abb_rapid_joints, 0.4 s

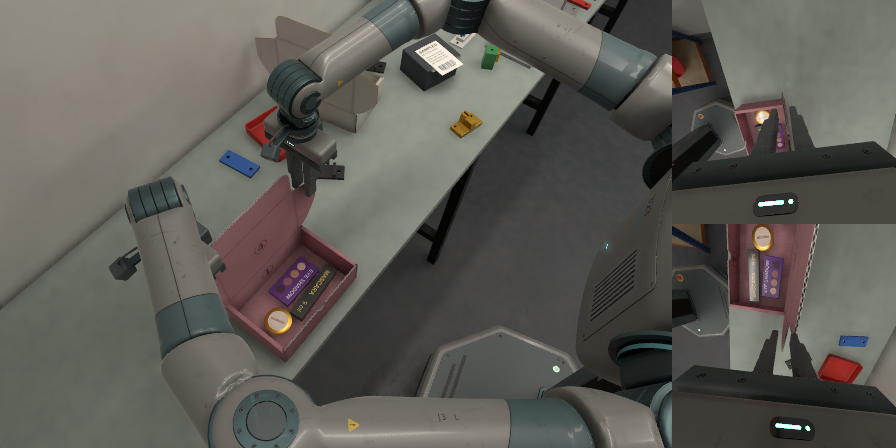R joints 98 16 -99 82 -82 84 -12, 666 -35 1003, 0 0 -100, 98 -22 0, 22. L joints 101 31 -108 74 103 -81 -61, 727 236 1002, 0 0 -100, 98 -22 0, 22. Torso joints 728. Base. Camera 369 465 1825, 21 -47 -86, -91 -42 1
T_ROB_R: MoveAbsJ [97.7,15.8,-99.2,81.8,-82.0,84.2,-12.2], vmax, fine, tool0;
T_ROB_R: g_MoveTo 22.4;
T_ROB_L: MoveAbsJ [101.5,30.7,-108.1,74.3,102.9,-80.8,-61.4], vmax, fine, tool0;
T_ROB_L: g_MoveTo 21.7;
Set_torso [728.4];
Set_base [0.0,0.0,0.0];

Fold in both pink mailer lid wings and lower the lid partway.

T_ROB_R: MoveAbsJ [96.3,15.9,-99.8,82.1,-83.3,82.8,-11.9], vmax, fine, tool0;
T_ROB_L: MoveAbsJ [99.8,30.7,-108.1,74.6,101.8,-79.4,-61.0], vmax, fine, tool0;
Set_base [0.1,0.0,0.0];
